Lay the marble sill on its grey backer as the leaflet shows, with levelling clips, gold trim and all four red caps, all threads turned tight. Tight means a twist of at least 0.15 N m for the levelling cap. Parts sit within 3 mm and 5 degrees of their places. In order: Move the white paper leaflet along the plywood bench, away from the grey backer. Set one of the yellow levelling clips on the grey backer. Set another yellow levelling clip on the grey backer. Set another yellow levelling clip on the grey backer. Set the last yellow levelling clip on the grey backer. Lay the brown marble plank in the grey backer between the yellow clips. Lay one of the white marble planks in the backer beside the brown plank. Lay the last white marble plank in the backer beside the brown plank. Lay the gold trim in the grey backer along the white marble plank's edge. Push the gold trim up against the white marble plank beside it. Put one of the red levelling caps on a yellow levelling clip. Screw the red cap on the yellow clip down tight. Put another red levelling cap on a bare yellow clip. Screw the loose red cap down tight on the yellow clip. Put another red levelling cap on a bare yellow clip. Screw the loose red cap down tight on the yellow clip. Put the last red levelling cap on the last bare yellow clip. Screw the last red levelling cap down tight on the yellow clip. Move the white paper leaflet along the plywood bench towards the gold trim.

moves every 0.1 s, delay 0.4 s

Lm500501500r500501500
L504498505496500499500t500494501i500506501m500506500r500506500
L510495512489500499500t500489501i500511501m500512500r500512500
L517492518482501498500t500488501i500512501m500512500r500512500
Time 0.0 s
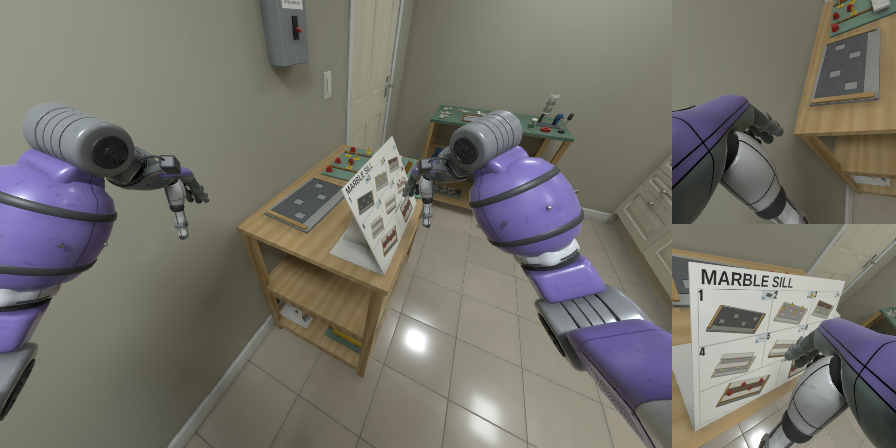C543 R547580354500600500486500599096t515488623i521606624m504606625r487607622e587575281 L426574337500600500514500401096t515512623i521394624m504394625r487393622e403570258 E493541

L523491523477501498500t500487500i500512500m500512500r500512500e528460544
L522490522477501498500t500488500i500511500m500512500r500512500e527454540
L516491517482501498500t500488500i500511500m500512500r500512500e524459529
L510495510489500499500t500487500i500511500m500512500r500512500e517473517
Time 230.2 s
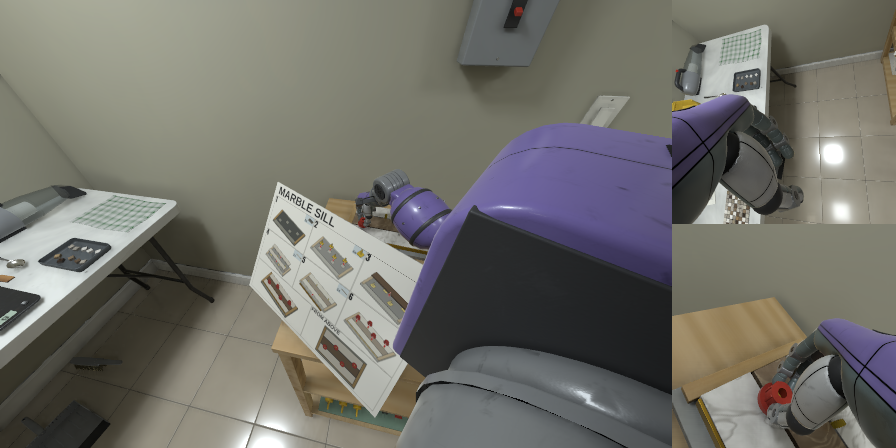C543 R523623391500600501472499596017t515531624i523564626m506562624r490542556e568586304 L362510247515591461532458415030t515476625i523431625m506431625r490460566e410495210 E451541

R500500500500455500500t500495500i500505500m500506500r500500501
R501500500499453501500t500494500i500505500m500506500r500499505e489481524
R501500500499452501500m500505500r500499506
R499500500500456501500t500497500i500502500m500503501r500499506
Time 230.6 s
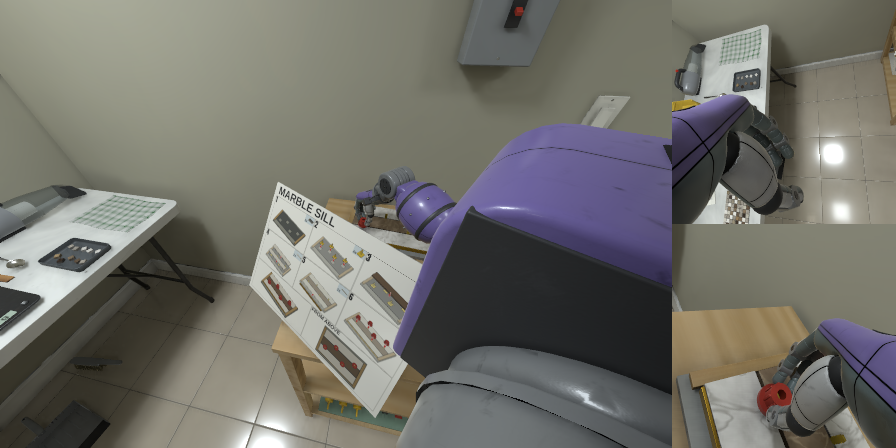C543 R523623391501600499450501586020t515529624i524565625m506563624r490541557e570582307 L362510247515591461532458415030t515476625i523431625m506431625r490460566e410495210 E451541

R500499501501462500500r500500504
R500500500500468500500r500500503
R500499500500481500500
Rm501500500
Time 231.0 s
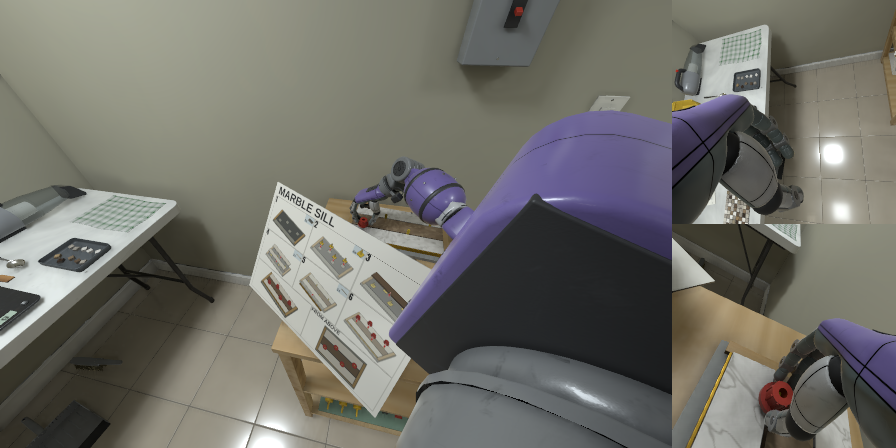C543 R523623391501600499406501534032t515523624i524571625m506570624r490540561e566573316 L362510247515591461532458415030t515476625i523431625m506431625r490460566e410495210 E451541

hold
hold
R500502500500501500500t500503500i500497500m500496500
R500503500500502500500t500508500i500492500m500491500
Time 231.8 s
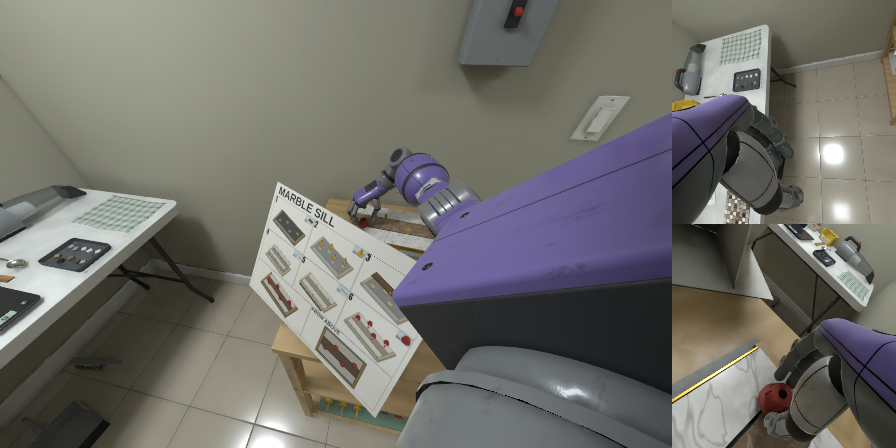C543 R523623391500600500401500490034t515522624i524572625m507571625r490540566e553564326 L362510247515591461532458415030t515476625i523431625m506431625r490460566e410495210 E451541

R500501500500531500500r500500497
R500501500500543500500i500494499r500500497
R500501499501548500500t502510497i499493498m500495498e526524467
R499501500501551500500t502511497i499492498r500500497e510528469
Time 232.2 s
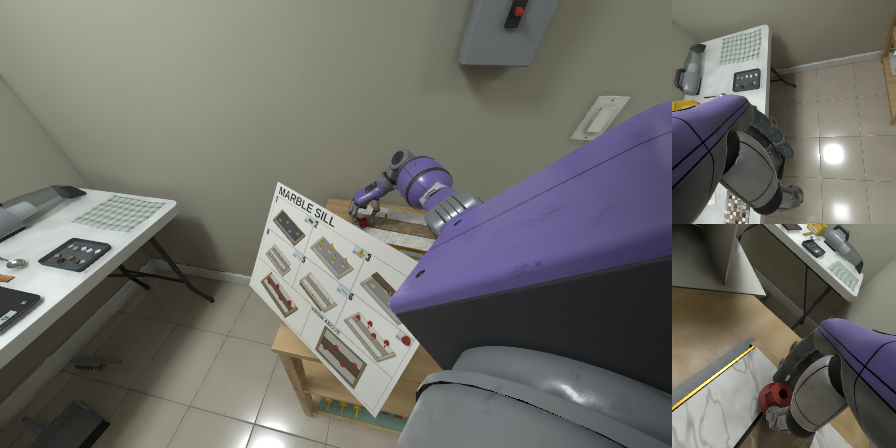C543 R523623391500600500400500501021t515529623i523566625m506565625r490540565e558567323 L362510247515591461532458415030t515476625i523431625m506431625r490460566e410495210 E451541

R500501500500553500500
R500501501501553500500m500495499r500501497e487526482
R500501501501536500500
R500500501501516500500
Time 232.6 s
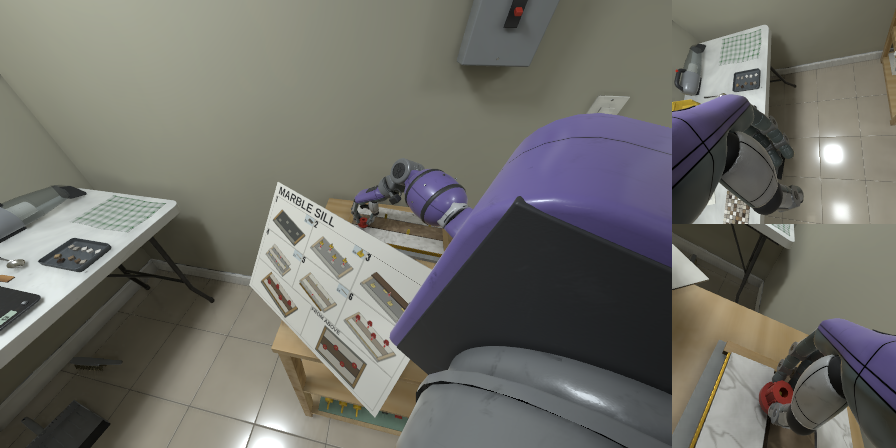C543 R523624391501600500416501554017t514532623i524565625m506563624r490540561e570576312 L362510247515591461532458415030t515476625i523431625m506431625r490460566e410495210 E451541

Rt503512497r500501499
hold
Rt502510497i499494498m500497498
R500499501499498500500t501504499i499498500m500499500
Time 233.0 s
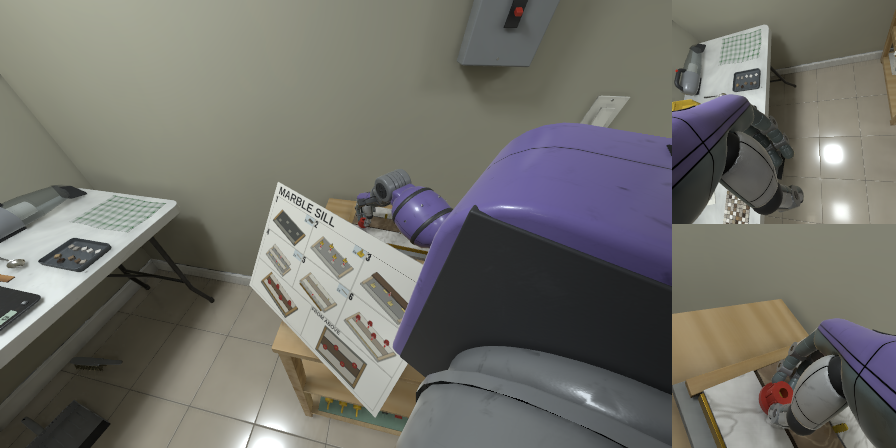C543 R523623391500600500470500595016t514532623i524564625m506562625r490541558e568586304 L362510247515591461532458415030t515476625i523431625m506431625r490460566e411495211 E451541

R500498501499495500500t499500500i500501500m500501500r500499500
R500498500500485500500t500499500m500501500
R500498500500471500500t500499500i500502500m500502500
R500499500500460500500t500498500i500502500m500502500
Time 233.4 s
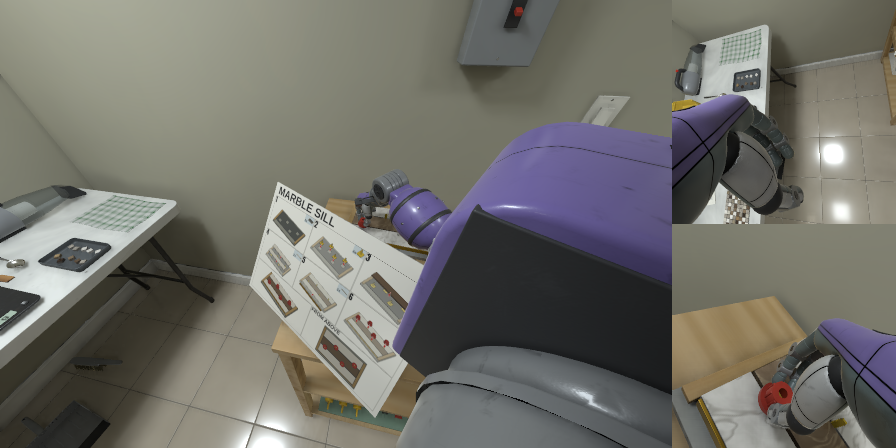C543 R523623391500600500473500596016t515531624i524564625m506562625r490542557e567586304 L362510247515591461532458415030t515476625i523431625m506431625r490460566e410495210 E451541

R501500500500454500500t500496500i500505500m500505500r500500501
R500500500499453501500t500493500i500505500m500508500r500499505e490481523
R500500501499452501500m500506500r500499506
R499500500500455501500r500499506
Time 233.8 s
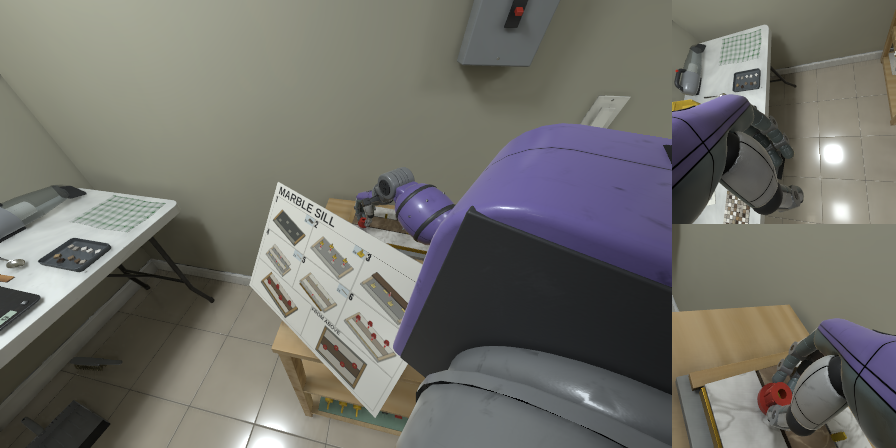C543 R523623391501600500451501587020t515529624i524566625m506564625r490541557e570583306 L362510247515591461532458415030t515476625i523431625m506431625r490460566e410495210 E451541

R500499500501460500500r500500504
R500500500500467500500r500500503
R500500500500480500500
hold
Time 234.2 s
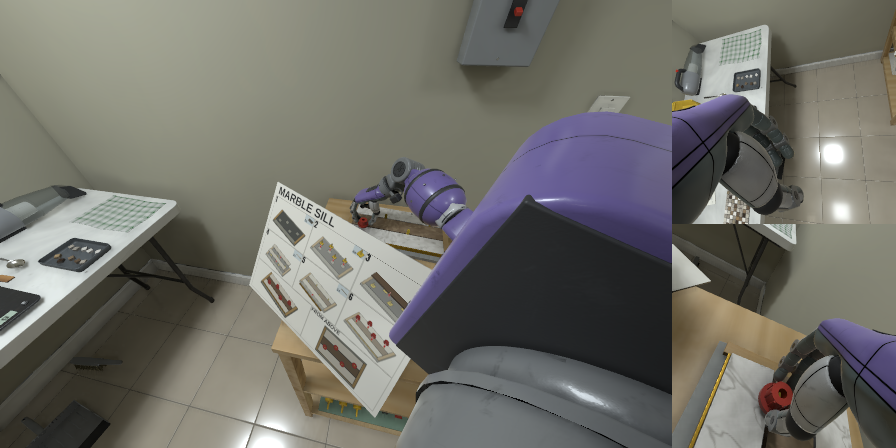C543 R523623391501600499411501545031t515524624i524571625m506570625r490540560e567574316 L362510247515591461532458415030t515476625i523431625m506431625r490460566e410495210 E451541

Rr500500501
R501500500
R500500500500500500500
hold
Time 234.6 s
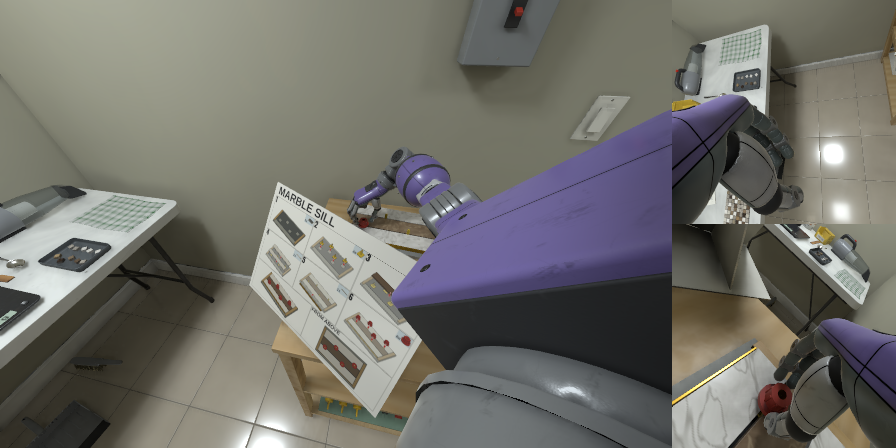C543 R523623391500600500400500492034t515522624i524571625m506571625r490540565e553565326 L362510247515591461532458415030t515476625i523431625m506431625r490460566e410495210 E451541

Rt500505500i500494500m501495500
R500501501500502500500t500510500i500489500m501490500
R500502501500504500500t501501500i500499500m501500500
R500501500500505500500t501506499i499497499m500498499r500500499
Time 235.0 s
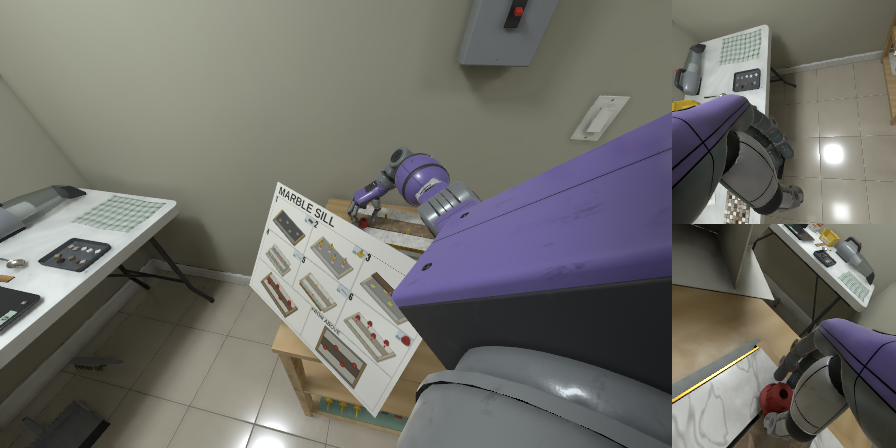C543 R523623391500600500401500489034t515522624i524571625m506571625r490540566e553564326 L362510247515591461532458415030t515476625i523431625m506431625r490460566e410495210 E451541

R500500500500509500500t501510497i499496498m499497498r500500497
R500500501500514500500t501515497i499492498m499492498
R500501500500524500500r500500497
R500501500500537500500i499493498r500500497
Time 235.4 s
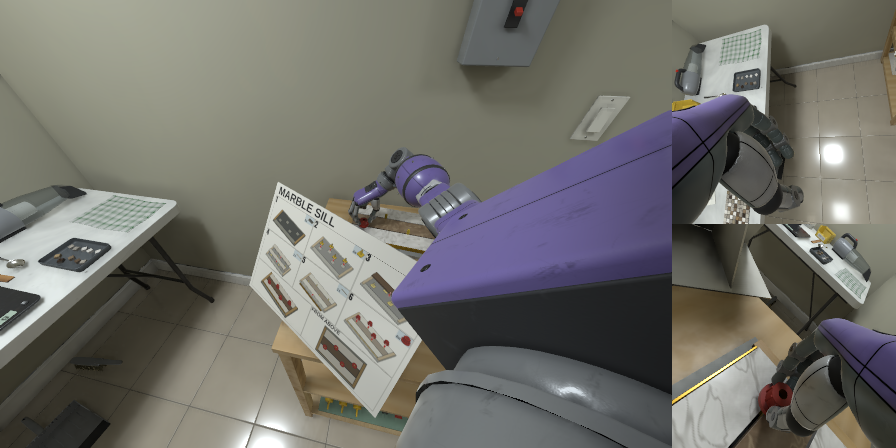C543 R523623391500600500400500492021t515528624i524565626m507565625r490540566e554565326 L362510247515591461532458415030t515476625i523431625m506431625r490460566e410495210 E451541

R500501500500546500500t502511497i499493498r500500497
R499501499501550500500i499492498r500500497e520525468
R499502500501551500500t502512497r500500497e503531471
R500502500501554500500
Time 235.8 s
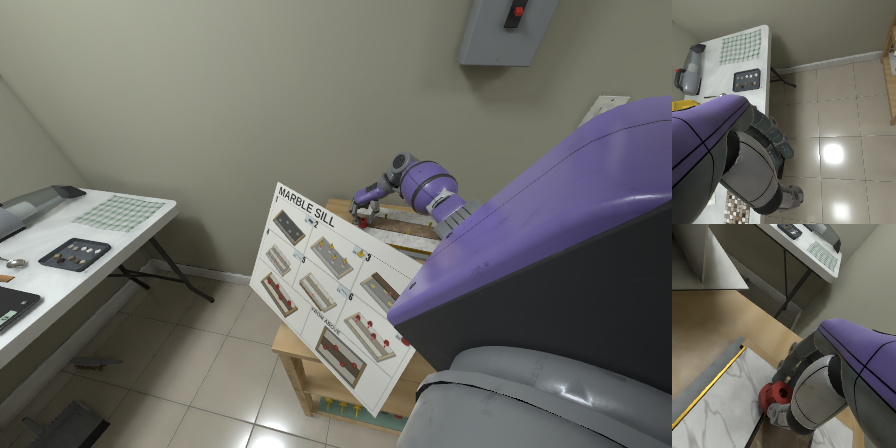C543 R523623392501600500401501515017t515531624i524564625m506563624r490540563e561570320 L362510247515591461532458415030t515476625i523431625m506431625r490460566e410495210 E451541

R500501501501547500500m500496499r500501498
R500500501501527500500
R500501501500509500500
Rt503513496r500501499
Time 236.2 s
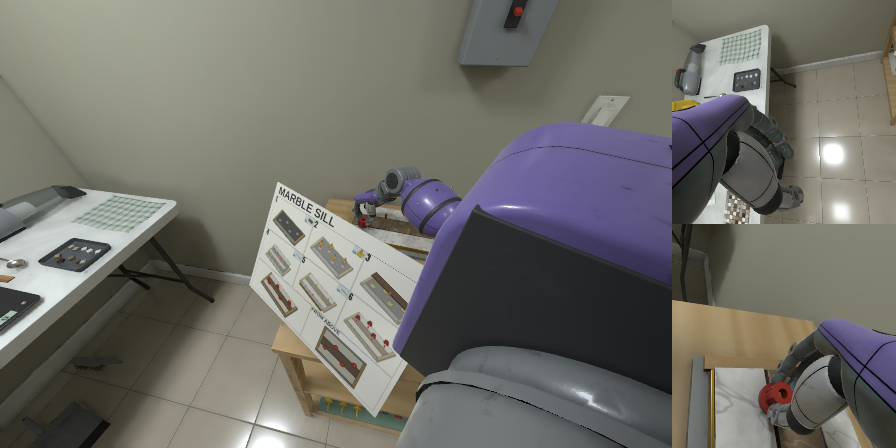C543 R523623391500600499442501581017t514531624i524563625m506563624r490540559e571580308 L362510247515591461532458415030t515476625i523431625m506431625r490460566e410495210 E451541

hold
R500500501500499500500t502508498i499496499m500498499
R500499501500497500500t500501500i500499500m500499500r500499500
R500498501500491500500t500499500i500501500m500501500r500499501
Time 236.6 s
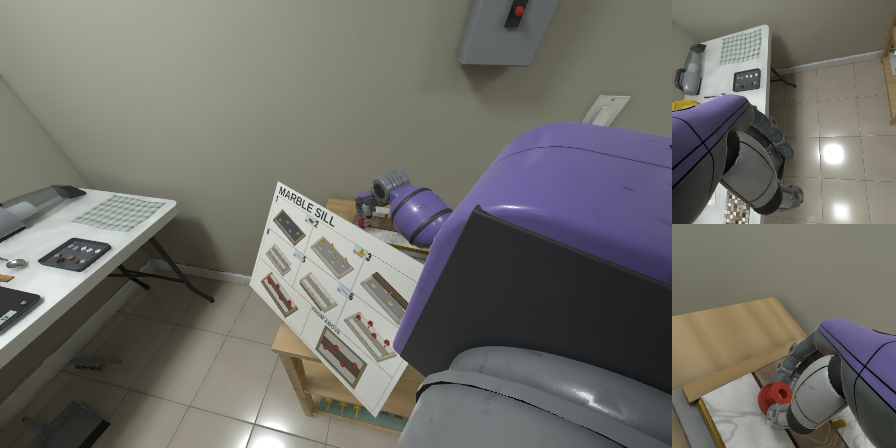C543 R523623391500600500473500596017t514531624i524563625m506563624r490541557e567586304 L362510247515591461532458415030t515476625i523431625m506431625r490460566e411494211 E451541

R500498500500478500500t500499500i500501500m500502500
R500499500500465500500t500498500i500502500m500503500e510484509
R501500500500457500500t500498500i500503500m500503500
R500500500500453500500t500494500i500506500m500506500r500500502
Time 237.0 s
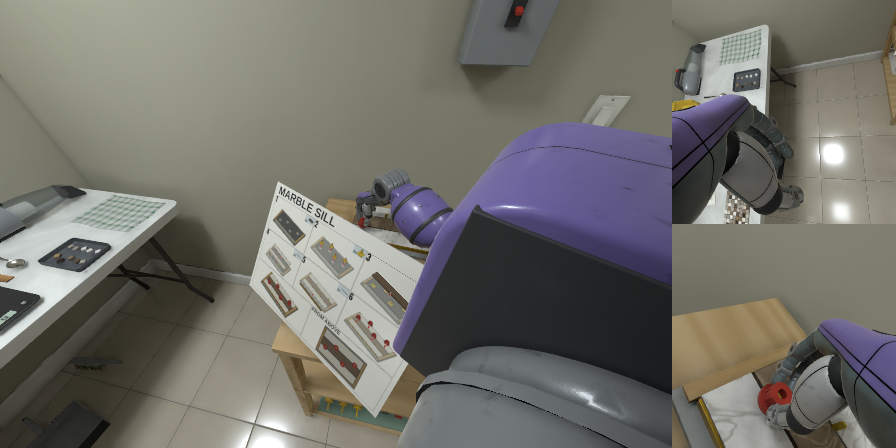C543 R523623391500600500469500595018t515530624i524564625m506563624r490541557e568586304 L362510247515591461532458415030t515476625i523431625m506431625r490460566e411494210 E451541

R500500500500452500500t500494500r500499505
R500500501500453500500i500504500m500504501r500499506
R500500501500458500500m500502501r500500505
R500500500500463500500r500500504
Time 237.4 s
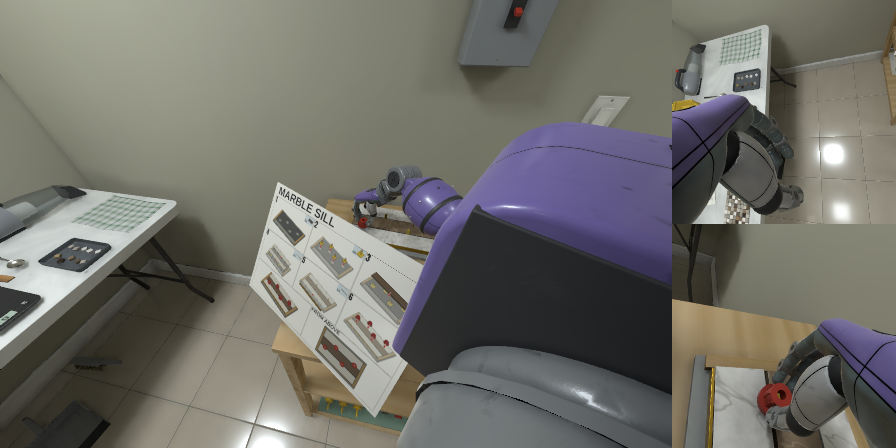C543 R523623391500600500425500567024t515527624i524566625m506566624r490541558e571580309 L362510247515591461532458415030t515476625i523431625m506431625r490460566e410495210 E451541

R500499500500472500500m500501500
R500499500500487500500
hold
hold
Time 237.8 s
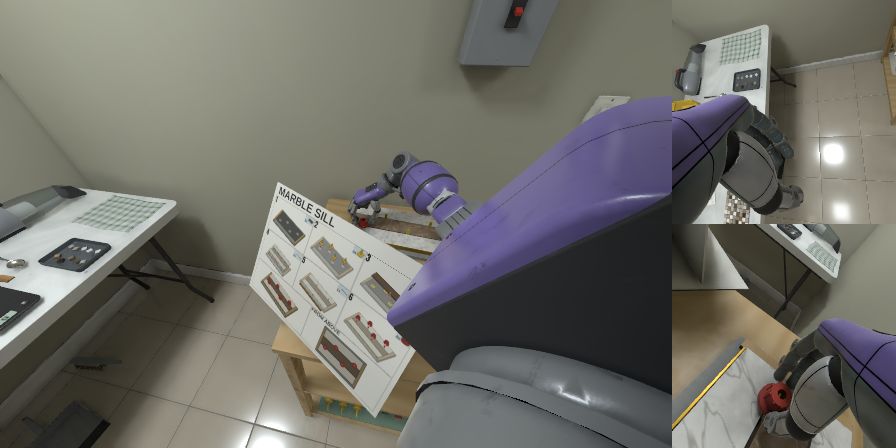C543 R522623391500600500400500508034t515522624i524571625m506571625r490540564e562570320 L362510247515591461532458415030t515476625i523431625m506431625r490460566e410495210 E451541

hold
R500502500500501500500t500506500i500495500m500495500
R500503499500502500500t500511500i500489500m500489500
R500502499500504500500t501503500i499499500m500499500
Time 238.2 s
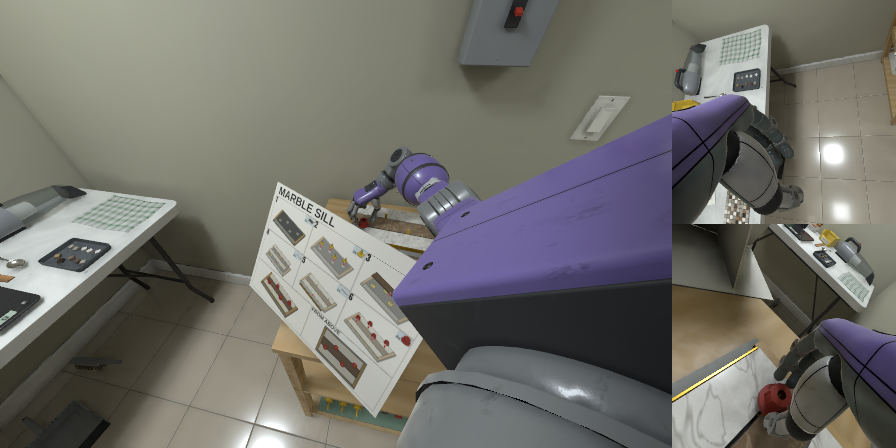C543 R523623391500600500401500489035t515522624i524571625m506572625r490540566e553564326 L362510247515591461532458415030t515476625i523431625m506431625r490460566e410495210 E451541

R501501500500507500500t501508498i499496499m500496499r500501498
R501501500500512500500t500499500i500496500m500499500r500501500
R500501500500519500500t500503499i500496499m500496499
R500501500500532500500t501508498i499495499m500495499r500500498
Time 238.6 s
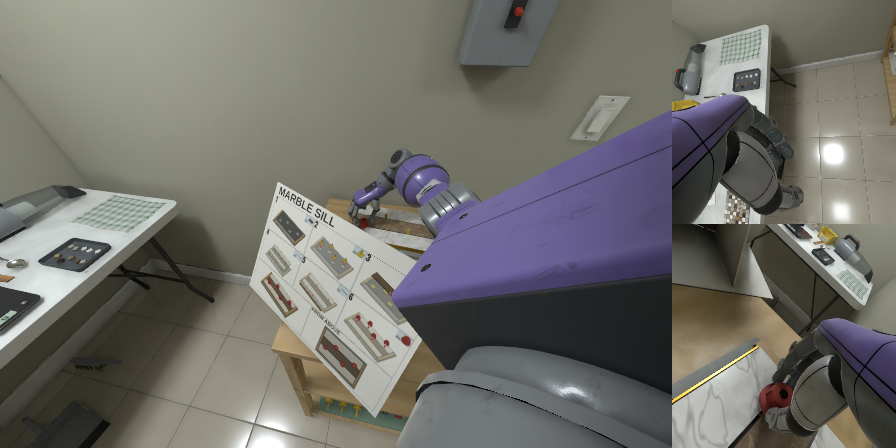C543 R523624391500600500400500491021t515529624i524565625m506565625r490540566e554565326 L362510247515591461532458415030t515476625i523431625m506431625r490460566e410495210 E451541

R501501500500544499500e533523468
R501501500500550500500t501509498i499495499m500496499r500500497
R500501500501552500500t501510497i499494498m500495498r500500497e513524471
R500502500501553500500t500511497i499493498m500494498
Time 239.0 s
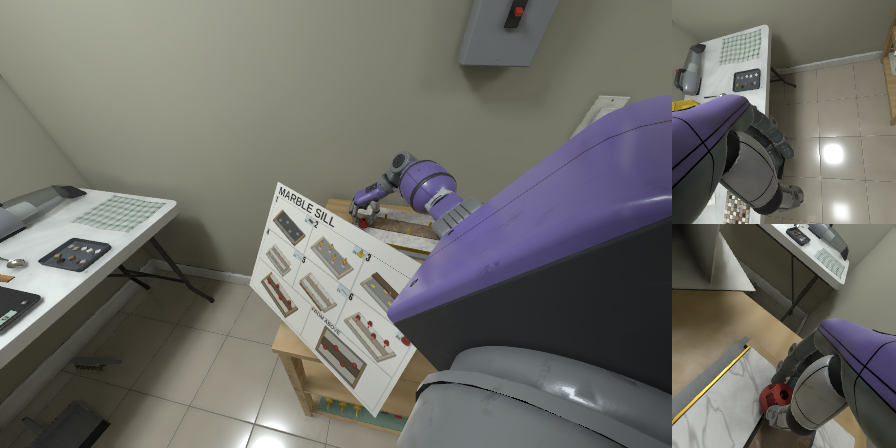C543 R523624391500600500401500515019t515529624i524563625m506564625r490541566e560569321 L362510247515591461532458415030t515476625i523431625m506431625r490460566e410495210 E451541

R501501501501551500500t501512497i499492498m500493498r500500497
R501501501501534500500r500500497
hold
R500500500500502500500i499495498r500501497
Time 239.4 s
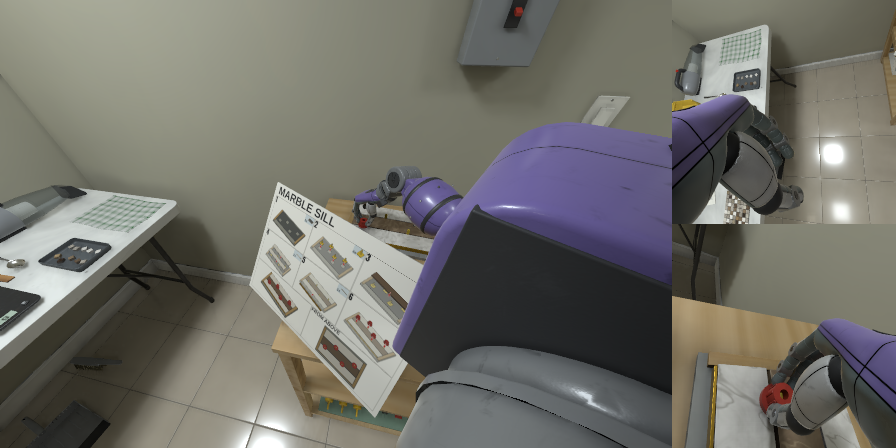C543 R522624391501600500437501578018t515531624i524564625m506564625r490541561e571579309 L362510247515591461532458415030t515476625i523431625m506431625r490460566e410495210 E451541

hold
hold
R500499500499498500500t500510497i499496499m499495498r500501499
R500498500499494500500t500504499i500498500m500498499r500500501
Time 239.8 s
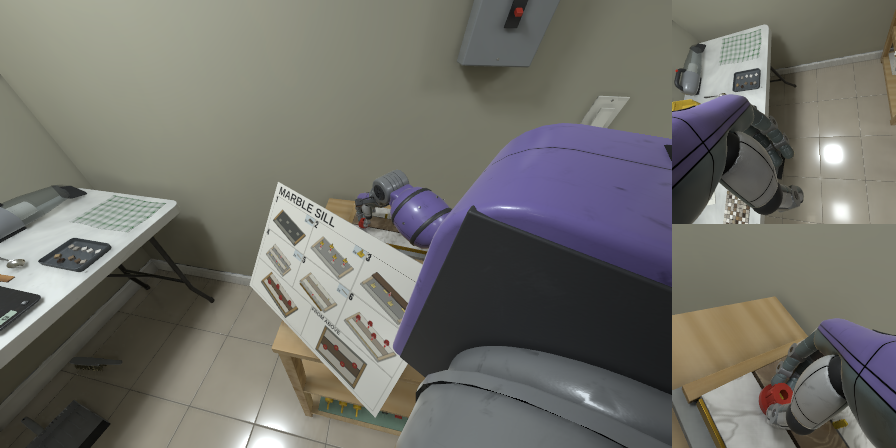C543 R523624391500600501472499596017t515531624i524562625m507563625r490541558e568585304 L362510247515591461532458415030t515476625i523431625m506431625r490460566e410495210 E451541

R501498500500482500500t500499500i500501500m500501500
R501498500500469500500t500499500r500499501e511486508
R500499500500459500500t499498500i500502500m500502500
R500499501500453500500t499498500i500502500m500502500
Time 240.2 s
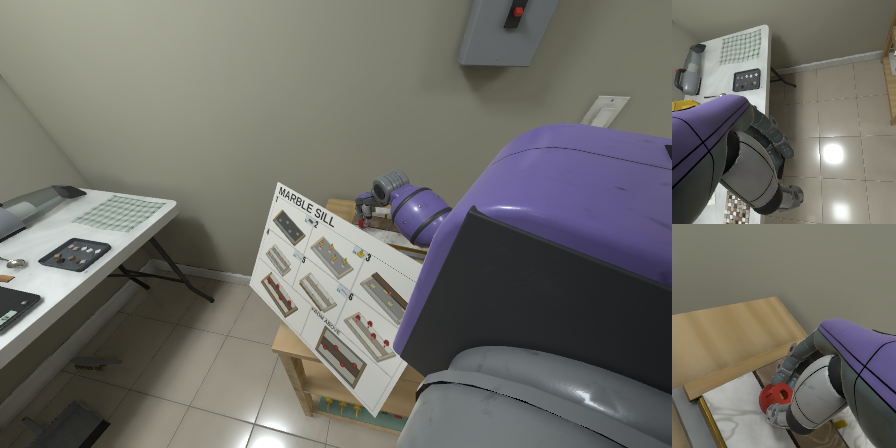C543 R523624391500600500470500595017t515531624i524562625m506563625r490542556e568585304 L362510247515591461532458415030t515476625i523431625m506431625r490460566e410495210 E451541

R500499501499452501500t499495500i500504500m500506500r500500501e487481525
R500499500499452501500t500494500i499507500m500506500r500499504
R499500500500457501500t500495500i499506500r500499506
R500499501500462500500i500503500r500499506
